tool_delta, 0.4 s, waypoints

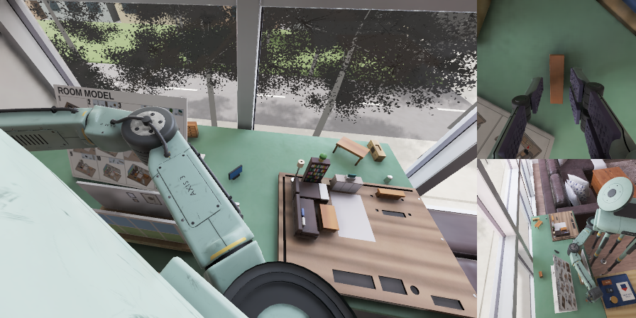R -524 462 254, 0 100 0, -90 0 -43, 34. Base. Head 34 48. Camera 515, 0 74 67, 100 0 0

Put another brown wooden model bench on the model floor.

R500500515 B500500500 E499500
